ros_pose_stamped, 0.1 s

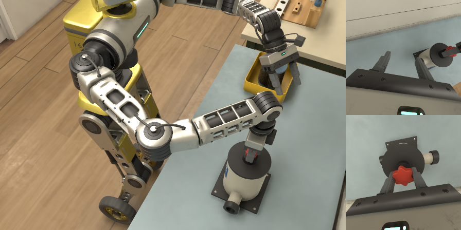R 540 -177 212, 0 0 -100, 2 100 0, 44. L 584 48 286, 55 -38 -75, -57 -82 0, 66. Base. Camera 539 -800 1114, -23 57 -78, 93 38 0
right_pose: {position: {x: 0.5401, y: -0.1774, z: 0.2118}, orientation: {x: -0.009, y: -1.000, z: 0.000, w: 0.000}}
right_gripper: {position: 0.0437}
left_pose: {position: {x: 0.5839, y: 0.0480, z: 0.2860}, orientation: {x: 0.891, y: -0.279, z: 0.340, w: 0.108}}
left_gripper: {position: 0.0665}
base: {forward: 0.0000, left: 0.0000, turn_left: 0.000}

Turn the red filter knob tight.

right_pose: {position: {x: 0.5391, y: -0.1778, z: 0.2108}, orientation: {x: -0.238, y: -0.971, z: -0.001, w: -0.004}}
right_gripper: {position: 0.0339}
left_pose: {position: {x: 0.5835, y: 0.0479, z: 0.2863}, orientation: {x: 0.891, y: -0.279, z: 0.340, w: 0.108}}
base: {forward: 0.0001, left: 0.0000, turn_left: 0.000}
